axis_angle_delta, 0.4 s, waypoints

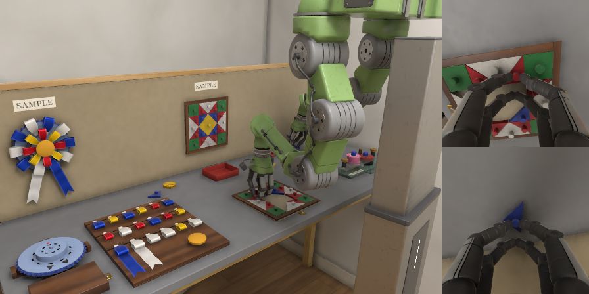R 592 -523 889, 29 -12 -95, 39 92 0, 8, tips 18 -11 146, 18 13 146, -18 5 145, -18 -5 145. L 335 83 888, 0 0 -100, 96 -29 0, 8, tips 18 13 146, 18 -11 146, -18 -6 145, -18 5 145. Base. Camera -396 1017 1452, 67 -67 -31, -71 -71 0

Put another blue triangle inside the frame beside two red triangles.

right position: 0.0 1.4 3.0; rotation: -0.48 0.41 0.78 0.2; gripper: 0.0; thumb: 0.0 1.2 -0.5; index: 0.0 -1.7 -0.8; middle: 0.0 -1.4 -0.7; ring: 0.0 1.4 -0.7
left position: 0.0 0.0 0.0; rotation: -0.38 0.37 0.85 0.5; gripper: 1.1; thumb: 0.0 0.1 0.0; index: 0.0 -0.1 0.0; middle: 0.0 -0.2 0.0; ring: 0.0 0.1 0.0
base: 0.0 0.0 0.0
